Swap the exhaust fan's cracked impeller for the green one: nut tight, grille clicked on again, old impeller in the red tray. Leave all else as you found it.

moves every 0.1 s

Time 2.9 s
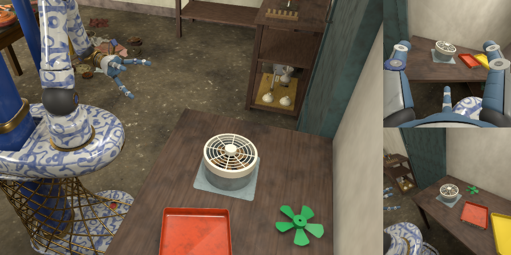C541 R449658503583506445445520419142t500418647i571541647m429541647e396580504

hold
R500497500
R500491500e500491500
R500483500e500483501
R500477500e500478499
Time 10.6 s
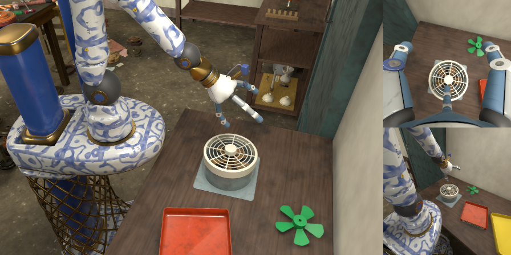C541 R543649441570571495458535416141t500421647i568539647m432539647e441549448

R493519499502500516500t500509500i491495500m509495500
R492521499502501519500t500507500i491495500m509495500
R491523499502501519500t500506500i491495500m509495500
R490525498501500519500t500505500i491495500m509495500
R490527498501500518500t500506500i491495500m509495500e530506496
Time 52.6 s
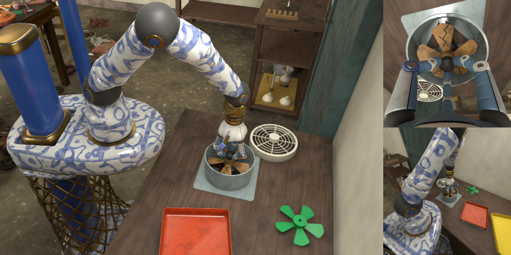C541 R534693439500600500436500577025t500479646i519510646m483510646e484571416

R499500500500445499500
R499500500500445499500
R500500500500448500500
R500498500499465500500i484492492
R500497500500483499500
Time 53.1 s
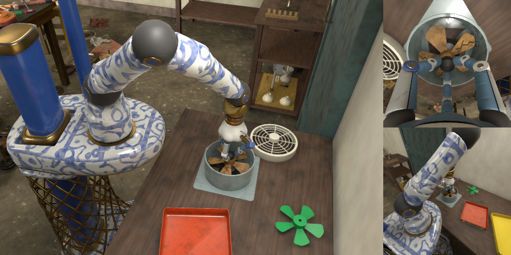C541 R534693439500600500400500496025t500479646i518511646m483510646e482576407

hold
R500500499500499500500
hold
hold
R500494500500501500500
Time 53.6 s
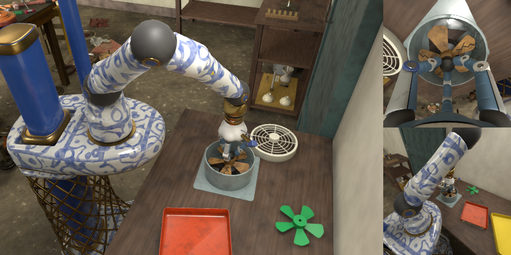C541 R534693439500600500400500491025t500479646i518511646m483510646e482576407

R500488502t500510496i485493493m514492493
R500481508
R499477516500500501500
R499482532500499501500i487493494m514494493
R499491546500498501500
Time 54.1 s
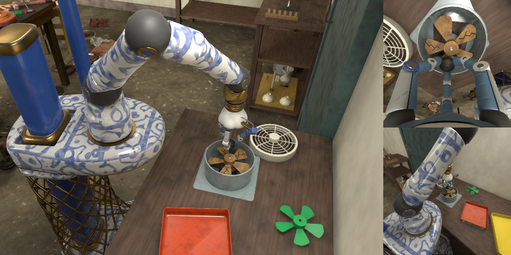C541 R534684447500600500400500491026t500479646i518511646m483510646e480572411

R500497553501496500500t500509496
R499499554501496500500
R498499553501496500500m513493494
R499500554500496500500
R499503553500496500500
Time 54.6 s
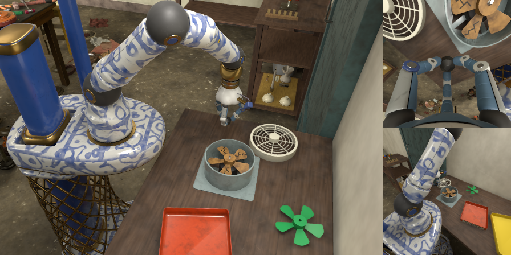C541 R533683475500600500401500484026t500479646i518511646m483510646e490573425

R499508550501496500500
R499519539501499500500
R499531527501503500500e524521519
R499539514501505500500
R499541505500505500500
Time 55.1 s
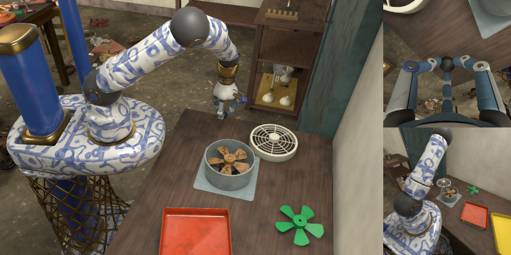C541 R533695493499600500401499485026t500479646i518511646m483510646e502582437

R499539501500505500500
R500535500500504499500
R500526499500503499500
R499517500
R499511500
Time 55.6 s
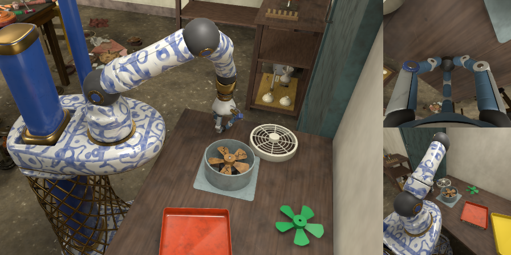C541 R532712493499600500400499491026t500479646i518511646m483510646e509590442

R500508500
R500504499
hold
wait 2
Rt500504498i493497497m507497497
R501498500t500499500i499500500m501500500
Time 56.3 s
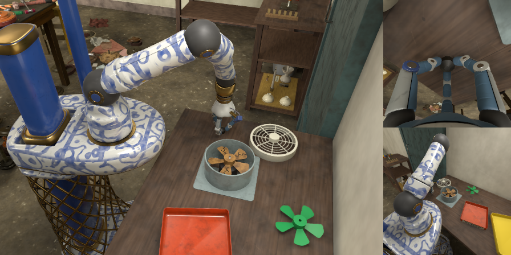C541 R532714493500600500400500491026t500479646i518511646m483510646e510591443

R501497500i501500500m499500500
R500496500t500499500i501501500m499501500
R499491500t500498500i501501500m498501500
R500484500t500497500i502501500m498501500
R500473499t500491500i507504500m492505500
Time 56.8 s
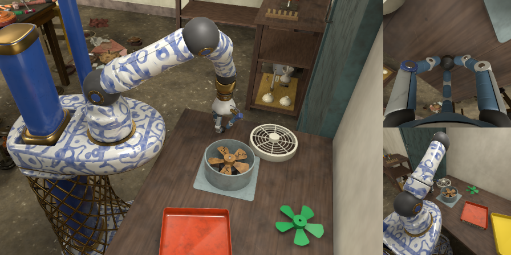C541 R532710493500600500400500491032t500475646i521512647m480512647e508589442

R500463499501499500500t500486501i512507500m487507500
R500456496t500485501i514508500m486508500
R501455491m490506500
R501461478500503501500
R501470464500507501500
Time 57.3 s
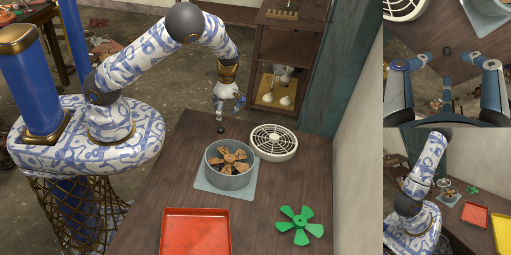C541 R533690491500600501400500490065t500459647i535520647m465520647e497576434

R501483453500510501500
R502494448499512501500
R502499446499512500500
R501500445500511500500
R501500445500510500500e482498474
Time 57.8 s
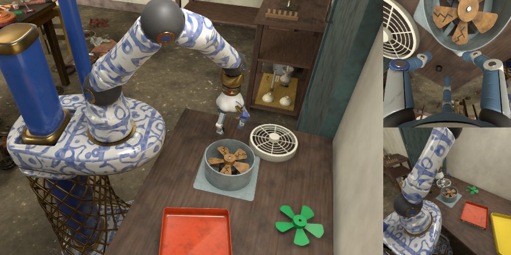C541 R533684462500600501401500512067t500458647i536521647m464521647e485570421

R501501447499510500500e484500476
R501503453499509500500e487501481
R500504462499508500500
R500506477499505500500
R500508490500503500500
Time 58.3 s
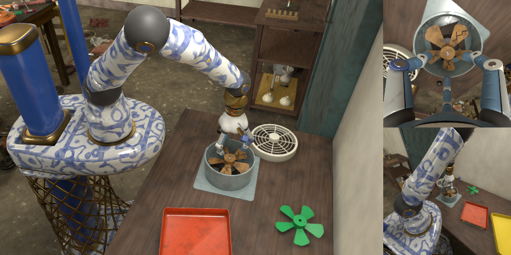C541 R534686440500600500404500527067t500458647i536521647m464521647e479571411

R500506497
hold
R500500501
hold
hold
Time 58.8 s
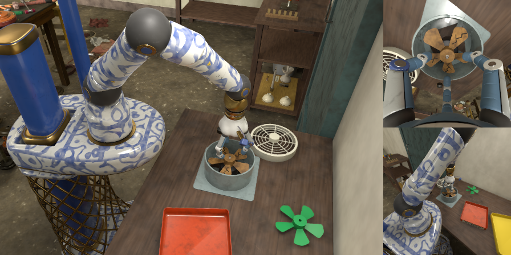C541 R534687439500600501404500528067t500458647i536521647m464521647e479572410

hold
R500505500499500501500t500505500i496497500m504497500
R500512500
R501519500t500506500i496497500m504497500
R500522500t500506500i496498500m505498500
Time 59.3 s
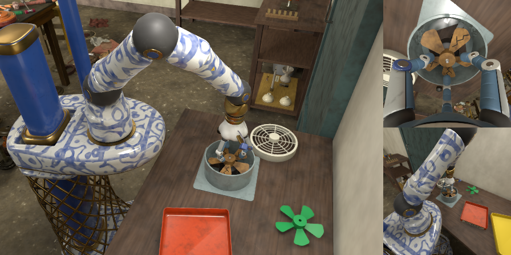C541 R534693439499600500404499528057t500464647i532518647m468518647e483574410

R500519500t500506500i495498500m505498500
R500513500t500506500i495498500m505498500
R500506500t500506500i496497500m504497500
Rt500506500i496497500m504497500
Rt500506500i496497500m504497500
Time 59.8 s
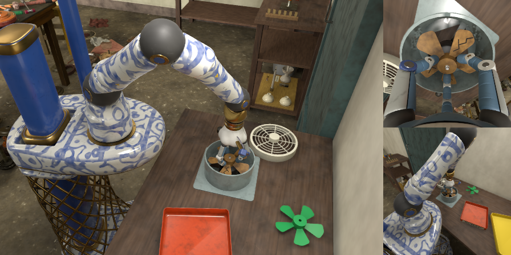C541 R534698439499600500404499528041t500473647i526515647m475514647e486577410

Rt500506500i496498500m505498500
Rt500500499i495498500m505498500
Ri495498500m501500500
Rt500505498i496498498m504497498
Rt500512497i491495496m510494496
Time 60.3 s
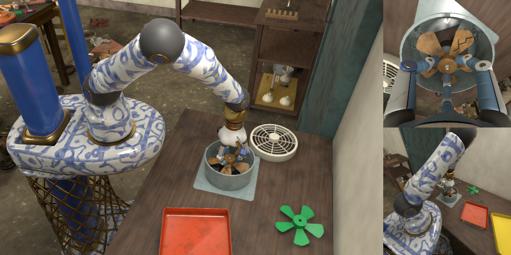C541 R534698439499600500404499528036t500475646i523513647m477513647e486577410

Rt500513496i489493495m513493494
hold
hold
R499494500i489493495m512492495
R499488500
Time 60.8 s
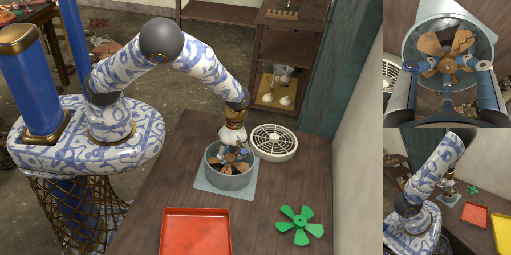C541 R534697439499600500404499528034t500476647i523513646m478513646e486576410

R499483500
R500479500t500513495i487492494m513492494
R500475500500500500500i486491494m514491494
R499473498i486491493m515491493
R493475485500504500500t500514495i485490493m516490493
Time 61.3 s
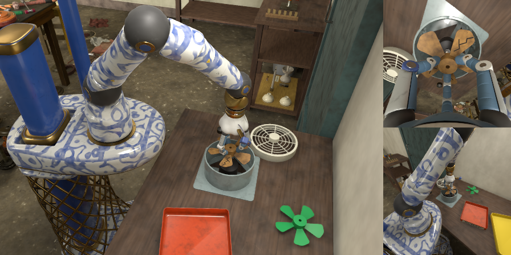C541 R534685438500600500404500529034t500476647i522513646m478513646e479571411

R487479470500508500500t500514494m516490492
R482487458500510500500
R479495452500511500500
R478499449500512500500
R477500449500512501500
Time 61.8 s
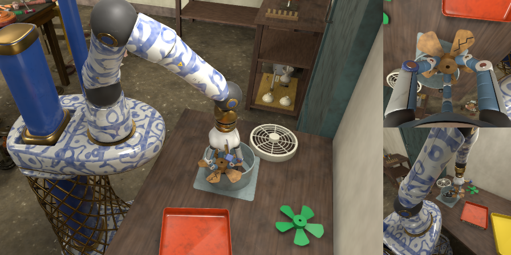C541 R524680415500600500412500547034t500477647i522513646m478513646e463565407

R477499450499512501500
R478499450499512500500
R478500450499513500500
R477500450500513500500
R477501450500512501500
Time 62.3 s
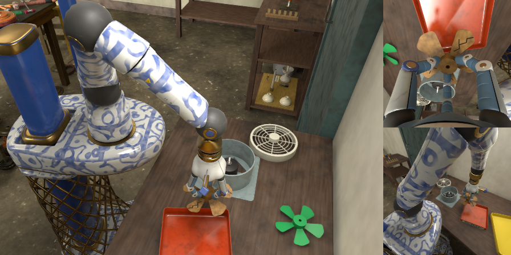C541 R512680388500600500425500566034t500477647i522513646m478513646e452565402

R478503451499511501500
R481513457499510500500
R484524466499508500500
R491532481
R497534493
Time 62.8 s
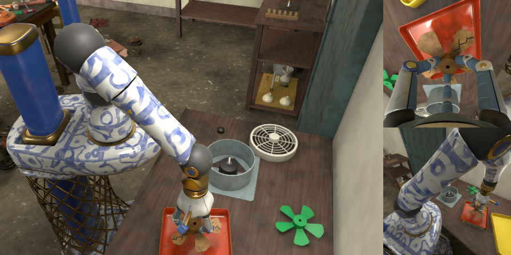C541 R504689371499600500435499576034t500477647i522513646m478513646e449572392

R500527500
R500517501i485489492m516489492
R500507501
hold
hold
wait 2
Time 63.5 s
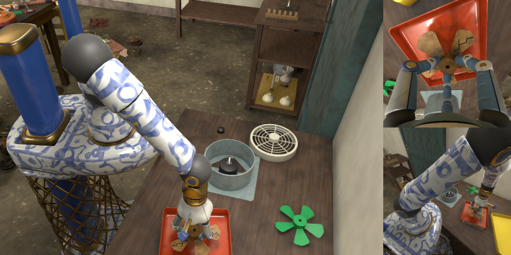C541 R504697370499600500435500576034t500477647i522513646m478513646e452575389

R501500500
hold
hold
hold
R500505500
R500511500
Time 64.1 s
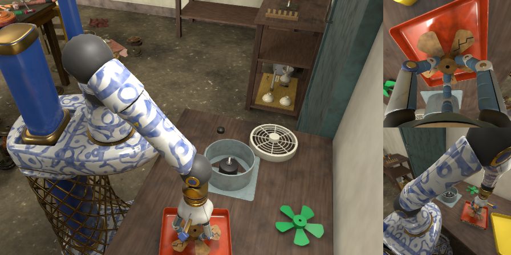C541 R504698370499600500435500576034t500477647i522513646m478513646e452576389

R500519501
R500524500
R500522500501500499500
R500516500e502511492
R499511500e502508495
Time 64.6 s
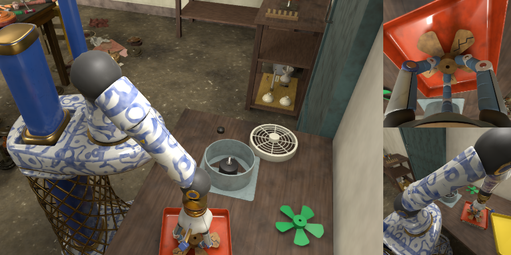C541 R505708370500600501435499576034t500477647i522513646m478513646e456582384

R500508500e503505497
R500504500m515488492e502502498
Re501501499
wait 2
R500501500t500508497i492494496m509494496
R500500500t500501500i499499500m501499500
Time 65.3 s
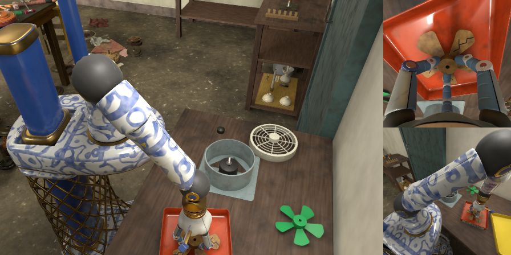C541 R505710370500600500435500576034t500476646i523513646m478513646e456583384

R500499500t500499500i501500500m499500500
R500497500t500498500i501501500m499501500
R500491500t500498500i501501500m498501500
R501484500t500498500i502501500
R504474501500501500500t500492500i507504500m494504500
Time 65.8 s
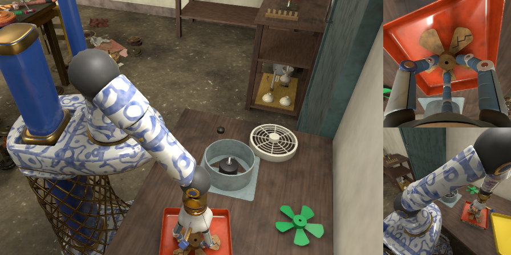C541 R505705371500600500435500576041t500473647i525515646m475514647e455581385

R511468503500502500500t500487500i511506500m489506500
R527474507t500487500i510506500m490506500
R542484509m493504500
R550493511500499501500
R552498512
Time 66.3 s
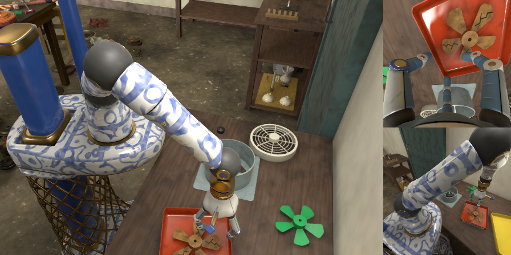C541 R524695375499600500435500576067t500458647i536521646m464521647e462579389

R552500513
R552500512500499499500
R552500512
R552500512
R552500511
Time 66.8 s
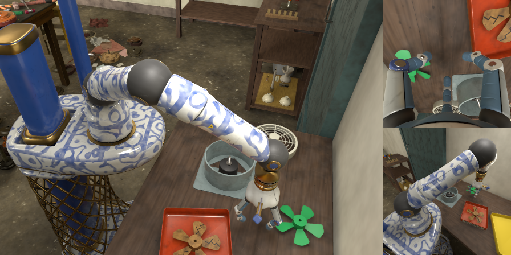C541 R552695382499600500434499575067t500458647i536521646m464521647e481590391

R551500511500499499500
R551501511
R550502511
R543505510499500500500
R534509507
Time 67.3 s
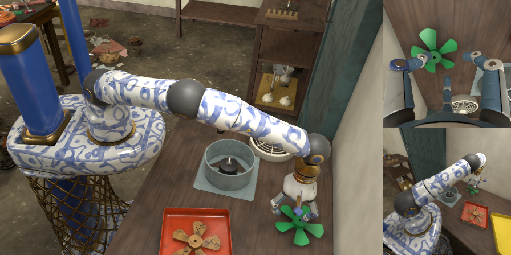C541 R575696387499600501433499575067t500458647i536521646m464521647e500607400

R519511503
R506511501500501499500
R500507500
hold
hold
hold
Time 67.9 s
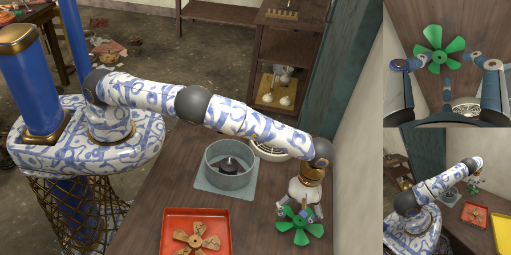C541 R580701389500600501434499575067t500458647i536521646m464521647e504614402

R503501499t500506500i496497500m505497500
R506504498499500500500
R510510497t500506500
R512515496t500506500i496498500m505497500
R508518497t500506500i496498500m505497500
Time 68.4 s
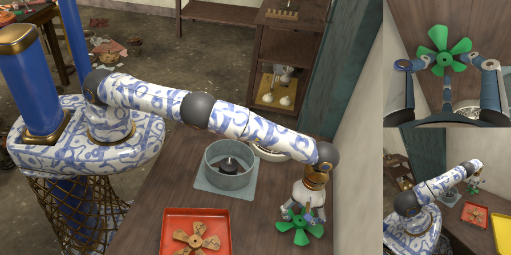C541 R584704387500600500434500575055t500465647i532518646m469518647e508622405

R503517499t500506500i496498500m505497500
R500513499t500506500i496498500m505497500
R500509500t500506500i496498500m505497500
Rt500506500i496498500m505497500
Rt500506500i496498500m505497500
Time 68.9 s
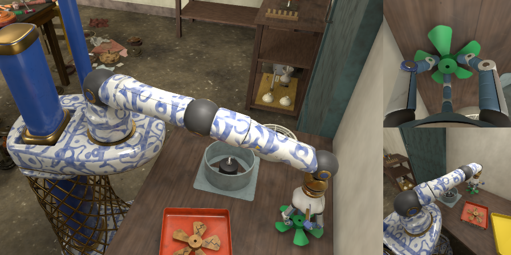C541 R585711387500600500434500575039t500475647i526515646m476514647e509627407

Rt500500499i496498500m500500499
Rt500502499i500499500m502499499
Rt500507498i494496498m508495497
Rt500511496i489494496m513492495
Rt500511496i488493495m513492495
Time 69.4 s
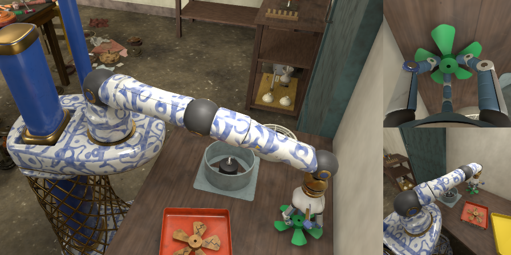C541 R585710387500600500434500575035t500477647i524514647m478513646e509627406

hold
hold
R500494500
R500487500
R500476500
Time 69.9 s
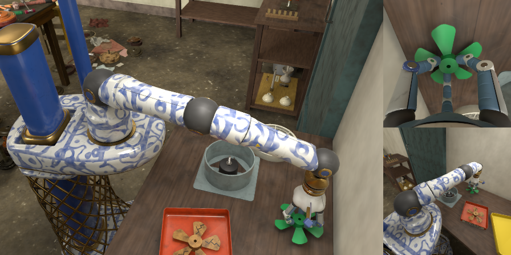C541 R585708387500600500434500575034t500478646i524514646m478513647e509625406

R500466500
R500457500500501500500
R498452501
R492454508500501500500e487465495
R485460517i488493495m513492494e480458492
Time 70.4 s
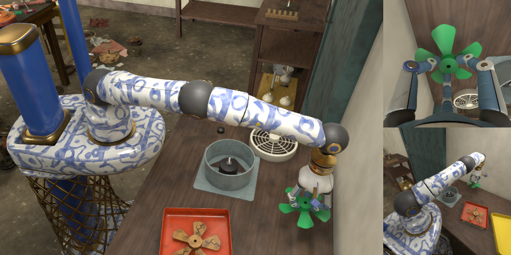C541 R585688388500600499435501576034t500478646i524514646m478513647e505610405

R476474528500499500500
R468488537501498500500t500511495i486492494m515491493
R462497541t500513495i484491493m516490493
R461499541501498501500m517490492
R461500541501498501500
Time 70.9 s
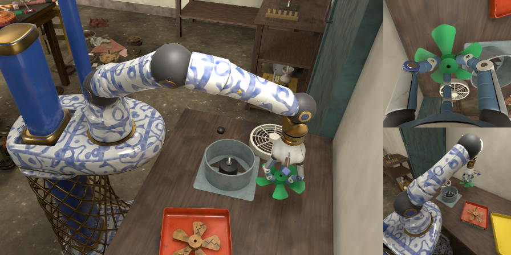C541 R568679404501600499434501575034t500478646i524514646m478513646e491586404

R462500542501498501500
R462500542501498500500
R462500542501497501500
R462500542
R463501541501498501500
